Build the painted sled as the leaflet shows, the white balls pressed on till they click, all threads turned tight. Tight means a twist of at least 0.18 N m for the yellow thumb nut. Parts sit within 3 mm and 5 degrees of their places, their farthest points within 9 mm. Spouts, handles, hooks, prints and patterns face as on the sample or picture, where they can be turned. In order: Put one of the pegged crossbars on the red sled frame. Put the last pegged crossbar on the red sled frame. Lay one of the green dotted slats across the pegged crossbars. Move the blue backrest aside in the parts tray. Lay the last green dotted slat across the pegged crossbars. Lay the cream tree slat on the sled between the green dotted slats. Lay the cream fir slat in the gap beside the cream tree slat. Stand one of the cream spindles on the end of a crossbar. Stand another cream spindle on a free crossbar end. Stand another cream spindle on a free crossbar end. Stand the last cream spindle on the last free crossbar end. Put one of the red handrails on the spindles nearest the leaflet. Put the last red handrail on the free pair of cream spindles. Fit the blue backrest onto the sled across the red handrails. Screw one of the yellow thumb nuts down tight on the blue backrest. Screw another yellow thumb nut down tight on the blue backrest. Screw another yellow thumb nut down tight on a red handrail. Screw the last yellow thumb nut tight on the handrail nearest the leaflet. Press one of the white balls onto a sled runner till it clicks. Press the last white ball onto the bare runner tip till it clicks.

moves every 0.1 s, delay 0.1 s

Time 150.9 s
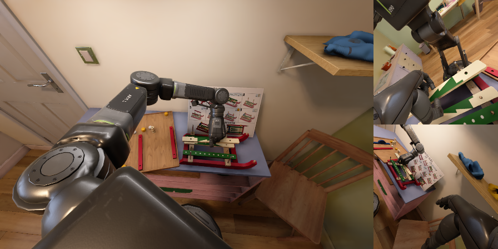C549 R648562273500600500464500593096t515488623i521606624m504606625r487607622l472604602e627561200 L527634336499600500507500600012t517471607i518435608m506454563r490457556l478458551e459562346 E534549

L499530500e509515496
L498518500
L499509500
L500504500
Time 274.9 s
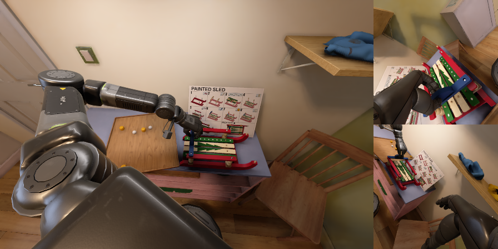C549 R648562273500600500464500593096t515488623i521606624m504606625r487607622l472604602e628561201 L504624340501598518400500508009t515466624i524442625m506442625r490457555l478458550e406553331 E534549

hold
L499499500
hold
hold
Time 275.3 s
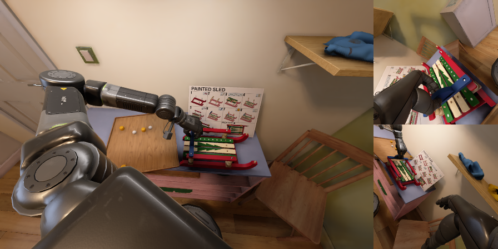C549 R648562273500600500464500593096t515488623i521606624m504606625r487607622l472604602e628561201 L505624340501598518400500509009t515466624i523442625m506442625r490457555l478458550e406554331 E534549

L500498500
L500499501
L499501500
L499502500
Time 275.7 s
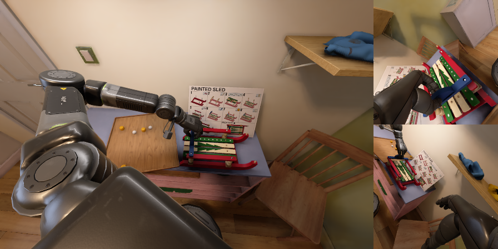C549 R648562273500600500464500593096t515488623i521606624m504606625r487607622l472604602e628561201 L505624340501598518400500508009t515466624i523442625m506442625r490457555l478458550e406554331 E534549

L498502500
L497503500
L497503500500500500500
L497504500
